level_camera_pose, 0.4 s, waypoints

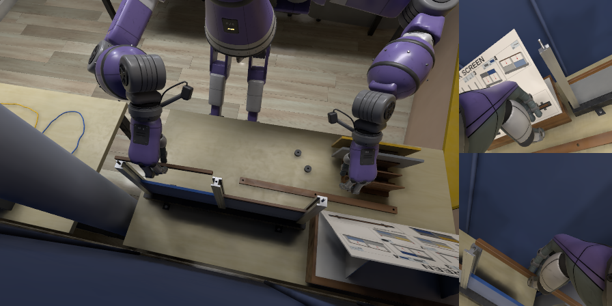R -185 567 234, 0 100 0, -21 0 -98, 5, tips 15 37 124, 24 57 125, 6 57 125, -10 43 55. L 295 694 235, 0 100 0, -1 0 100, 19, tips 15 -30 124, 24 -64 126, 6 -64 125, -10 -40 66. Base. Camera 1657, -4 91 42, 100 4 0
R454642309500600500479500402005t500500500i500500500m500500500r500500500 L574674309500600500499500600019t500500500i500500500m500500500r500500500 B500500500

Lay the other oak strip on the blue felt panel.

R454643308500600499480499402000t501512496i499493497m499494497r500497502 L574674309500600500499500600020r500500499
